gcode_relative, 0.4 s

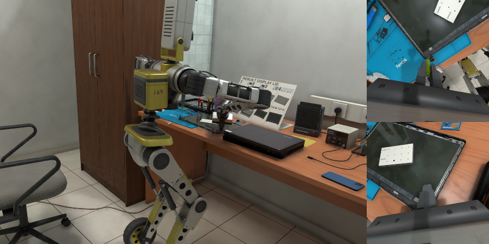R 407 46 772, 38 51 -78, 79 -61 -2, 0. L 301 318 867, -1 3 -100, -59 -80 -2, 10. Base. Camera -671 -1324 1320, 49 82 -29, 86 -50 4

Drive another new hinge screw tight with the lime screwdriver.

T2 G91 G1 X-0.1 Y-0.5 Z5.1 A0.1 B0.1 C12.1 S0.2
